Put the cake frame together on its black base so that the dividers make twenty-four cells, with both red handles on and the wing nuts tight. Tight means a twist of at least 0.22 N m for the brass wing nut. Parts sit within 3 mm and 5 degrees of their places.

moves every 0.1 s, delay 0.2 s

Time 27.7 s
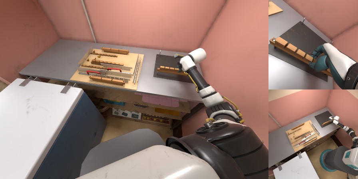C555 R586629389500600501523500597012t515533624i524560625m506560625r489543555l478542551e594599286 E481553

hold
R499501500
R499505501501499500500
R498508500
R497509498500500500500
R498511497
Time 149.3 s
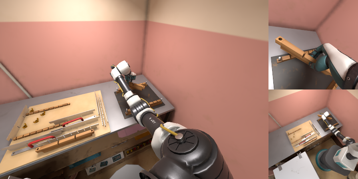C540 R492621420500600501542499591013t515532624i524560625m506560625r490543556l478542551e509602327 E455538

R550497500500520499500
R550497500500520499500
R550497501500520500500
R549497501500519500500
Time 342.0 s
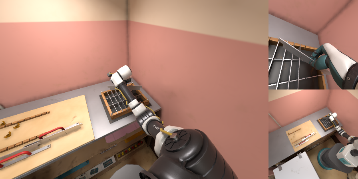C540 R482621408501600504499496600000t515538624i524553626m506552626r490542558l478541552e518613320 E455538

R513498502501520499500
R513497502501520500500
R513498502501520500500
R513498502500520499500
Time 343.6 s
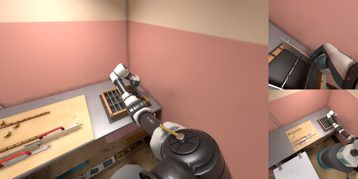C540 R502627413507600502587492549000t515538624i524553626m506552626r490542558l478541552e505601327 E455538

hold
hold
hold
hold
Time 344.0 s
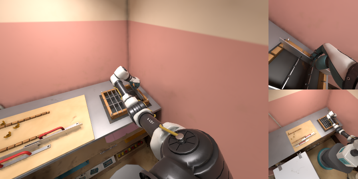C540 R502630413508600503587492549000t515538624i524553626m506552626r490542558l478541552e506602326 E455538

hold
R502500498501499501500t500508498
R503503498502498501500
R504505499
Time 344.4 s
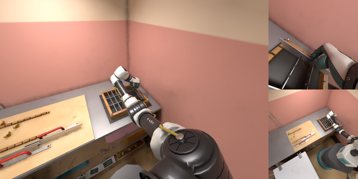C540 R502630413507600503587492549000t515538624i524553626m506552626r490542558l478541552e506602326 E455538

R503504499502499500500
R502502499501499500500
hold
hold
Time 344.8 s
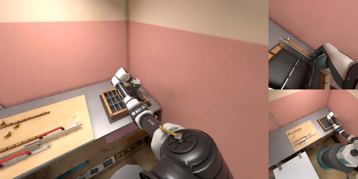C540 R503633413507600505586492551000t515539625i524553626m506552626r490542558l478541552e508605325 E455538

hold
hold
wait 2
R500498498
R501499498
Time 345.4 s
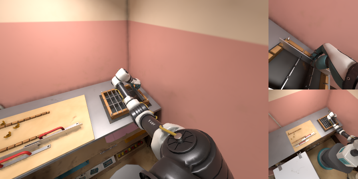C540 R504633413507600505586492551000t515539625i524553626m506552626r490542558l478541552e508605325 E455538

R501501498
R500503499
R500505499
R500506498
R500504498
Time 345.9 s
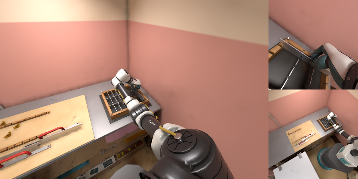C540 R504634413507600505586492551000t515539625i524553626m506552626r490542558l478541552e509606325 E455538

hold
hold
hold
hold
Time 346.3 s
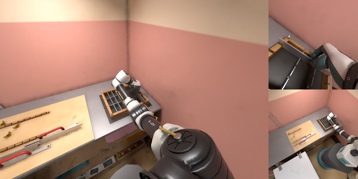C540 R504637413507600505586492551000t515539625i524553626m506552626r490542558l478541552e509606324 E455538

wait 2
R500500498
R500502498500501500500
R500503498
R500502499
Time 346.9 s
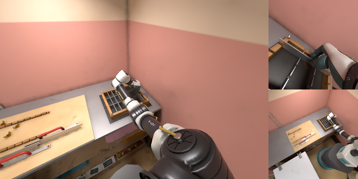C540 R504637413507600505586492551000t515539625i524553626m506552626r490542558l478541552e509606324 E455538

R500503499
R500503498
R500503498
R500503499
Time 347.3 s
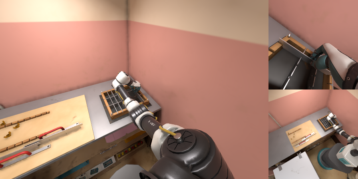C540 R504639413507600505586492550000t515539625i524553626m506552626r490542558l478541552e508606324 E455538

R500505499
R500507498
R500508498
R500508498
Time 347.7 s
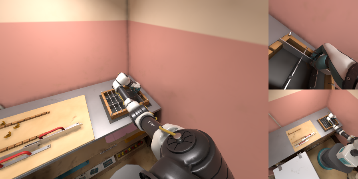C540 R504642414507600505586492550000t515539625i524553626m506552626r490542558l478541552e508607324 E455538

hold
R500500498
hold
hold
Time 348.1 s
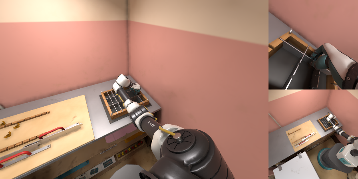C540 R504645414507600505586492550000t515539625i524553626m506552626r490542558l478541552e508607323 E455538

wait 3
Rt500504498i500498499m500498499
Rt500499500i500499500m500499500
Rt500498500i500502500m500502500
Rt500496500i500504500m500505500
Rt500493500i501509500m500509500r500500502l500500502
Rt500496500i500507500m500507500r500499504l500499504
Rm500503500
Rt501501500m501501500r500500504l500500503
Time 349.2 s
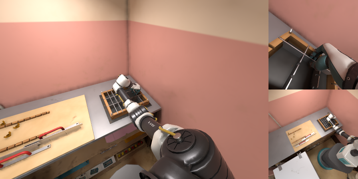C540 R504645413507600505586492550009t514534625i524557626m506558626r490542558l478541553e508607323 E455538

R500493499l500500502
R500485499i500499500r500500502
R501470499r500500502l500500501
R501453498l501500501
